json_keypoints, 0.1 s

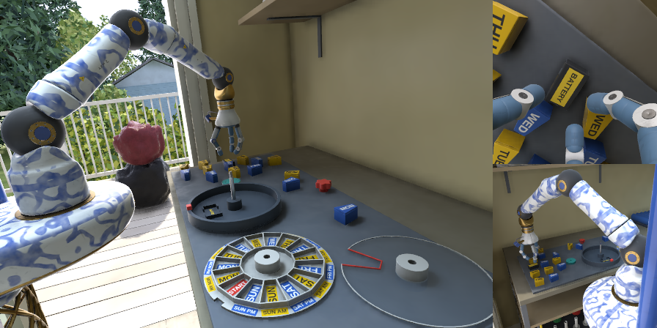R 611 81 70, 0 0 -100, 97 -23 0, 39, tips 0 -40 146, 19 11 146, -19 11 146. Base. Camera 44 -768 318, 57 77 -29, 78 -62 -10
{"arm": {"points": [611.0, 80.3, 190.0, 582.1, 87.7, 70.1, 639.6, 74.1, 69.9], "thumb": [0.0, -39.6, 146.4], "index": [18.8, 10.6, 146.4], "middle": [-18.8, 10.6, 146.4]}, "base": [0.0, 0.0, 0.000]}

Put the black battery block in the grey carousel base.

{"arm": {"points": [612.1, 81.6, 177.2, 583.4, 88.9, 57.3, 640.7, 75.4, 57.2], "thumb": [0.0, -39.4, 146.8], "index": [18.9, 10.7, 146.5], "middle": [-18.9, 10.7, 146.5]}}
